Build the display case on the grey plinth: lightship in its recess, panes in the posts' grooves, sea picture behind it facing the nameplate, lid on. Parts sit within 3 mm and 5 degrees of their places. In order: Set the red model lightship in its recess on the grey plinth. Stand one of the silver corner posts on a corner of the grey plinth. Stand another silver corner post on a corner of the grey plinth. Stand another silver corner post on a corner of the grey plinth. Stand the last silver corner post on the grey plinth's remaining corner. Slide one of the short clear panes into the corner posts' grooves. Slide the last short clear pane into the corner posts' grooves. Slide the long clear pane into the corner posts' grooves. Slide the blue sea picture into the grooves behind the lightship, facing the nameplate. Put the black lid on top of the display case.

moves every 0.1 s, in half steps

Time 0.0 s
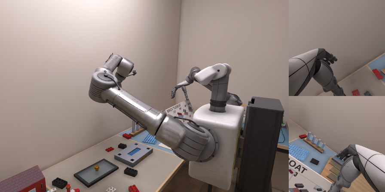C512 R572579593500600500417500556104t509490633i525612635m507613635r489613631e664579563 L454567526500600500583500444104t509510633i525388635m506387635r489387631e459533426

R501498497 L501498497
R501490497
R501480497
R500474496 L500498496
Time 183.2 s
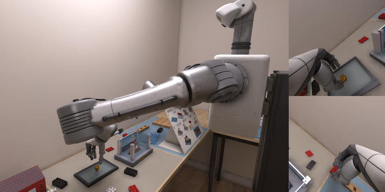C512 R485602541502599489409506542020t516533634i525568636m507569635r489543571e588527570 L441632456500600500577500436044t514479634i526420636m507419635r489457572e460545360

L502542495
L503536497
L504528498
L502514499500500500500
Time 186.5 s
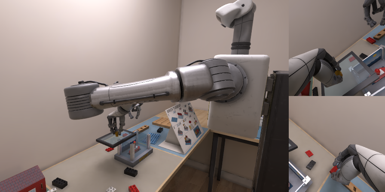C512 R485602541502599489409506542020t516533634i525568636m507569635r489543571e587527569 L467602479500600500580500440015t516466635i524435636m506434637r489459564e456536383

L576486569500498500500
L575490568
L569500559
L559514551
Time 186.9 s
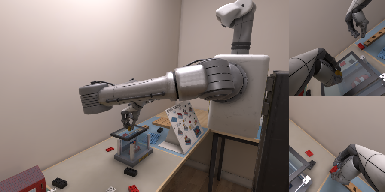C512 R485602541502599489409506542020t516533634i525568636m507569635r489543571e588527570 L483601494500600499581499441015t516466635i524435636m506434637r489459564e459539403

L535526530502498499500
L514530511
L504518498
hold
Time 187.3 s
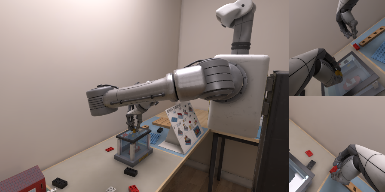C512 R485602541502599489409506542020t516533634i525568636m507569635r489543571e588527569 L488607499501600500581499442015t516466635i524435636m506434637r489459564e462543409

L500498496
hold
hold
L501498497
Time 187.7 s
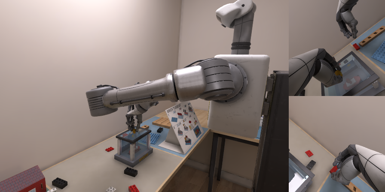C512 R485602541502599489409506542020t516533634i525568636m507569635r489543571e588527570 L487607498501600500581499441015t516466635i524435636m506434637r489459564e462543409

L500498496
hold
L500498496
hold
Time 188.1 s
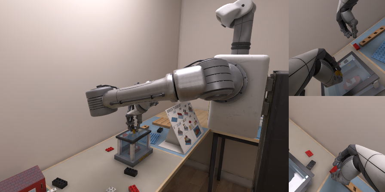C512 R485602541502599489409506542020t516533634i525568636m507569635r489543571e588527570 L487607498501600500581499442015t516466635i524435636m506434637r489459564e462543409

hold
hold
L504500498499502503500
L505502498499504503500
L505506498499504503500
